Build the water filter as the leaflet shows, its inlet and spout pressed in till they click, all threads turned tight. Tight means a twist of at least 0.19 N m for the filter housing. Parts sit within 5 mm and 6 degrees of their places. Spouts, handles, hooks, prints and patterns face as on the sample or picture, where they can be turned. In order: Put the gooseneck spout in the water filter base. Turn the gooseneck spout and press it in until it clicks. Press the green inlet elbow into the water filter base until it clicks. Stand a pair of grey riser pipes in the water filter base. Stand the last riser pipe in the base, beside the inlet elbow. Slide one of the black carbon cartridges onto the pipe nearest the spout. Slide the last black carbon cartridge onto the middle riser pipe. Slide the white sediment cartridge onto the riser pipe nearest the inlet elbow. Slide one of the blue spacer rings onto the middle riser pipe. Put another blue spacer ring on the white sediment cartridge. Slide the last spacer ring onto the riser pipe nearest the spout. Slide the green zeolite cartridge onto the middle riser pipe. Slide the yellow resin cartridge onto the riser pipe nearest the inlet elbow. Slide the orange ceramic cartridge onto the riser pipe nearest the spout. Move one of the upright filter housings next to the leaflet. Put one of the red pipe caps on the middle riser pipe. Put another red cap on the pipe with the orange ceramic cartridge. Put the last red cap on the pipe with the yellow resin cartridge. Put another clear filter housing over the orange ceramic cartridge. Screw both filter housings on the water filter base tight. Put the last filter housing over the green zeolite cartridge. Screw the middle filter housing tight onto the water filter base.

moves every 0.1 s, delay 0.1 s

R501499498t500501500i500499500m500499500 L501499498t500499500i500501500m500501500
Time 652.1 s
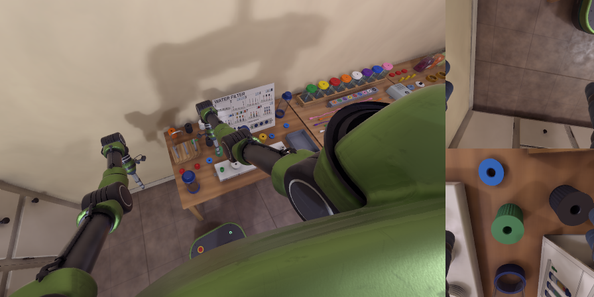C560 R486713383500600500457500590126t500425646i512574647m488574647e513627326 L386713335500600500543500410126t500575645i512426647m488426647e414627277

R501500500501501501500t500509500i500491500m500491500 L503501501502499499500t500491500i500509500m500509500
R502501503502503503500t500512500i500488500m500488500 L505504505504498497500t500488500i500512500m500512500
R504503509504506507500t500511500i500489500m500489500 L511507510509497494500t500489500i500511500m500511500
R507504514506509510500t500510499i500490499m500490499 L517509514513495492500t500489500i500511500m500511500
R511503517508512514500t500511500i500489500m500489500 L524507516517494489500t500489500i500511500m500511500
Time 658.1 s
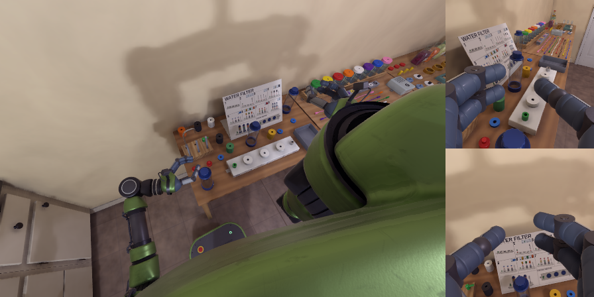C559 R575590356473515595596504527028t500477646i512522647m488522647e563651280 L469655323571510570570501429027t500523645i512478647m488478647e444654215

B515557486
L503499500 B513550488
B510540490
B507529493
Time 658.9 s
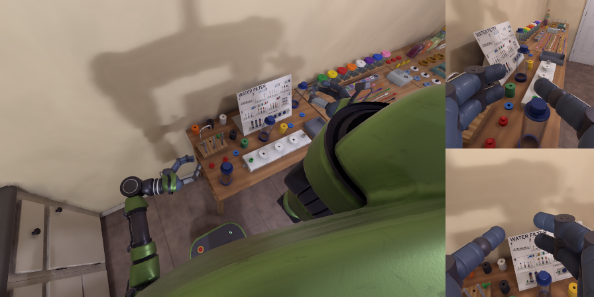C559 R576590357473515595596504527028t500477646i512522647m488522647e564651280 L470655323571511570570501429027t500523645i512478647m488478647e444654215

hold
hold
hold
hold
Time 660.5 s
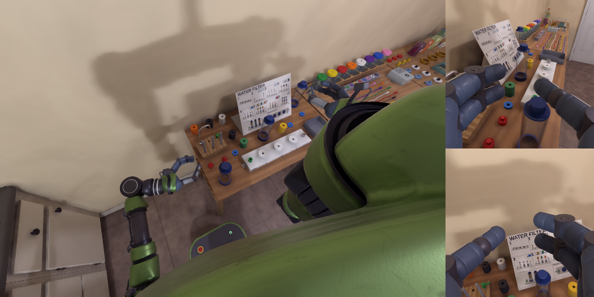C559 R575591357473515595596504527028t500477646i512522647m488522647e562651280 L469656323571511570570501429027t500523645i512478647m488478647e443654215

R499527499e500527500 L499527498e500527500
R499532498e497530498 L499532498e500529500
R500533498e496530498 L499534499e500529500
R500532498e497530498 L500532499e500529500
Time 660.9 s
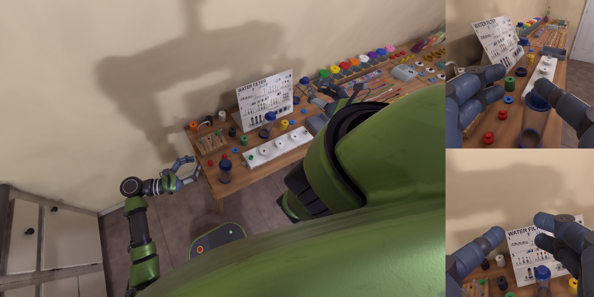C559 R575591357473515595596504527028t500477646i512522647m488522647e561651280 L469656323571511570570501429027t500523645i512478647m488478647e443654215

R500531498e498529499 L500531499e500529500
R499529498e499529499 L500529498e500529500
R499528498e500529500 L500528498e500529500
R499527498e501529501 L500528498e500529500
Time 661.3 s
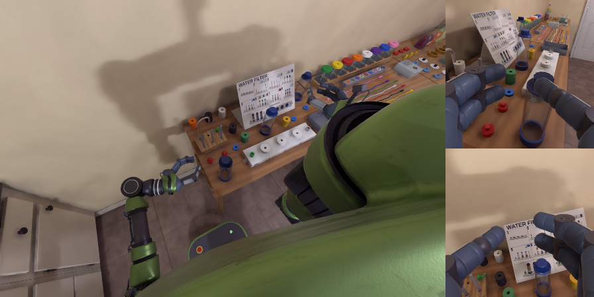C559 R575592357473515595596504527028t500477646i512522647m488522647e561651279 L469657323571511570570501429027t500523645i512478647m488478647e443654215

R500528499e501529500 L500528499e500529500
R500527499e501529501 L500528499e500529500
R500529499e500529500 L499529499e500529500
R499528498e500529500 L499528499e500529500
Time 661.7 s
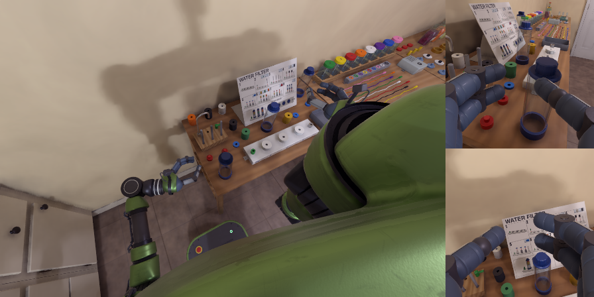C559 R575592357473515595596504527028t500477646i512522647m488522647e561651279 L469657323571511570570501429027t500523645i512478647m488478647e443654215

R499527498e501529500 L499527498e500529500
R499528498e500529500 L500528498e500529500
R500527498e501529501 L500527498e500529500
R500528498e500529500 L500529499e500529500
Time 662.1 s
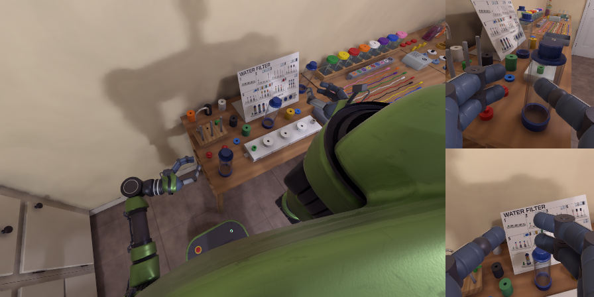C559 R575592357473515595596504527028t500477646i512522647m488522647e561651279 L469657323571511570570501429027t500523645i512478647m488478647e443654214

R500529498e500529500 L500529499e500529500
R500529499e499529500 L500530499e500529500
R500528499e500529500 L500528499e500529500
R499527499e501528501 L499527499e500529500
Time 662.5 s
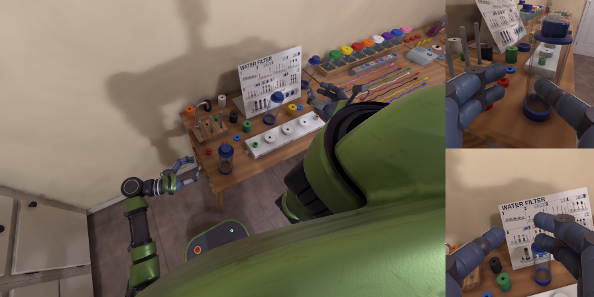C559 R575592357473515595596504527028t500477646i512522647m488522647e561651279 L469657323571511570570501429027t500523645i512478647m488478647e443654215

R499527498e500529500 L499528499e500529500
R499527498e501529500 L499527499e500529500
R500528498e500529500 L500529499e500529500
R500527498e501529500 L500527498e500529500
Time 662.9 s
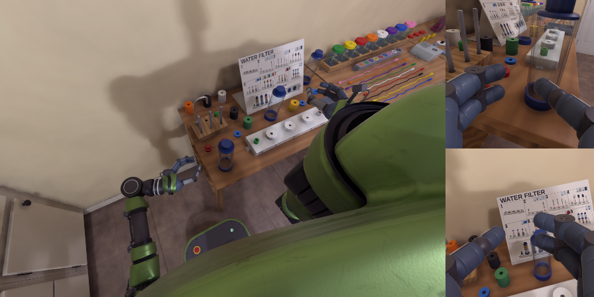C559 R575592357473515595596504527028t500477646i512522647m488522647e561651279 L469657323571511570570501429027t500523645i512478647m488478647e443654215

R500528498e500529500 L500528498e500529500
R500528499e500529500 L500528498e500529500
R500526499e501528501 L500527499e500529500
R499523499e504527503 L500523499e500528500
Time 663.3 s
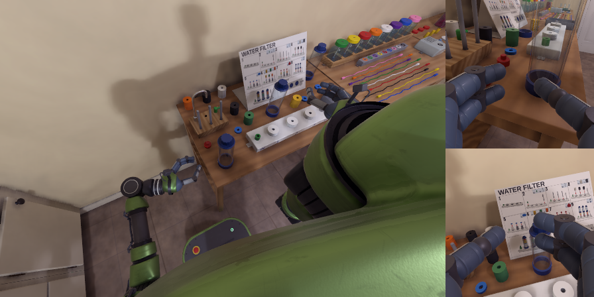C559 R575592357473515595596504527028t500477646i512522647m488522647e561651279 L469657323571511570570501429027t500523645i512478647m488478647e443654215

R499517498e505523503 L500518499e500525500
R499512498e504516502 L499512499e500518500
hold
hold
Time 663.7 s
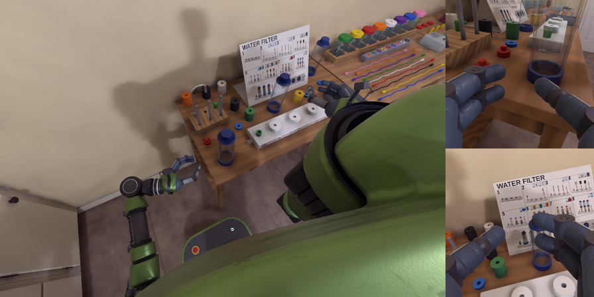C559 R575590357473515595596504527028t500477646i512522647m488522647e563651280 L469655323571511570570501429027t500523645i512478647m488478647e443654215

hold
hold
R500500499 L497497508500500501500
L493494518500500502500
L487489534499500504500
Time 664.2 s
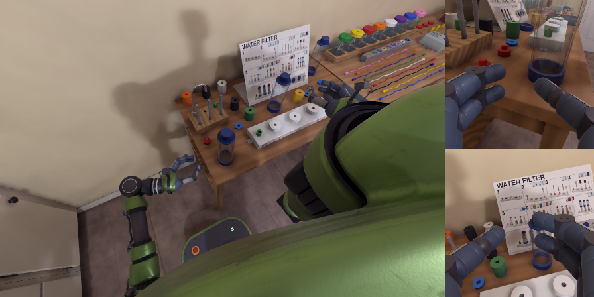C559 R575590357473515595596504527028t500477646i512522647m488522647e562651280 L469655325571511570570501429027t500523645i512478647m488478647e443654217

L482485546499500505500
L478481555499500506500
L476480560499500506500
L475481562499500505500
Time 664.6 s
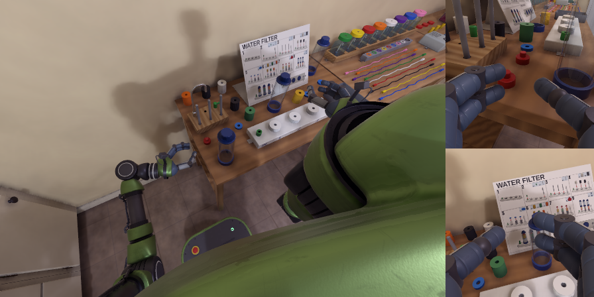C559 R575590357473515595596504527028t500477646i512522647m488522647e563651280 L463650341570516569570505428027t500523645i512478647m488478647e437653234

L475483562
L475486563500500500500
L476490564501500497500
L479495563501500495500
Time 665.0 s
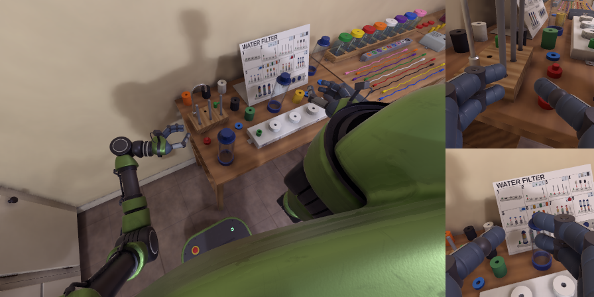C559 R575590357473515595596504527028t500477646i512522647m488522647e563651280 L456645361571517569569505428027t500523645i512478647m488478647e430646254

L483499560502499494500
L491503550501499494500
L499505537
L502505522
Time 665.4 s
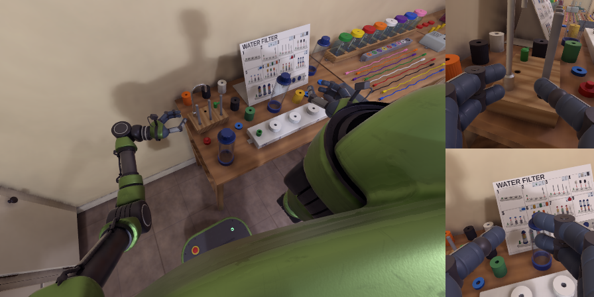C559 R575590356473515595596504527028t500477646i512522647m488522647e563651280 L452646378572512569569502428027t500523645i512478647m488478647e426637270

L502503510500499499500
L501501503
hold
hold
